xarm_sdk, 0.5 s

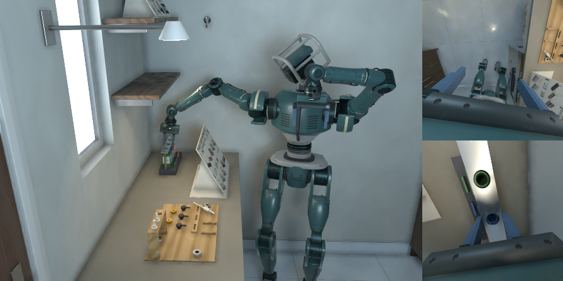R 8 -772 946, 4 -14 -99, 28 -95 15, 39. L 411 68 1261, 0 0 -100, 0 -100 0, 110. Base. Camera 1829 144 1683, -89 -31 -34, -33 94 -1
right.set_servo_cartesian([7.7, -771.7, 945.7, 171.4, 0.1, 16.5])
right.set_gripper_position(303)
left.set_servo_cartesian([411.1, 67.9, 1260.7, 179.9, -0.1, 0.1])
left.set_gripper_position(850)
base.move(0.0, 0.0, 0.0)

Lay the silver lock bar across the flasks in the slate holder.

right.set_servo_cartesian([7.4, -771.9, 940.5, 179.9, 0.0, 16.5])
right.set_gripper_position(228)
left.set_servo_cartesian([411.4, 67.8, 1260.6, 180.0, -0.1, 0.1])
base.move(0.1, 0.0, 0.0)
